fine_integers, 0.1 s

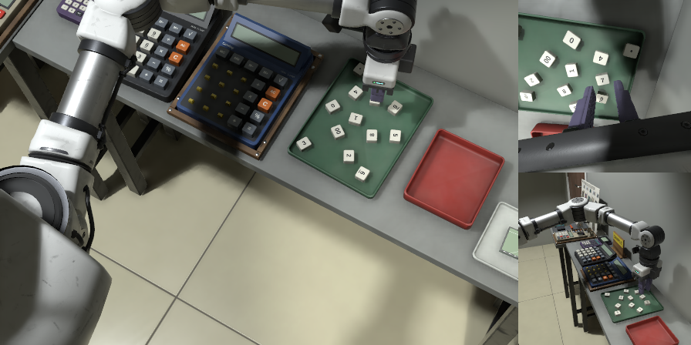R 769 -190 52, -1 0 -100, 92 40 -1, 27. Camera 162 -487 1278, 28 28 -92, 59 -81 -6
76926,-19034,5205,-17161,-26149,66,2686

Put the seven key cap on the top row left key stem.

76974,-19131,4797,-17168,-26186,-3,2686
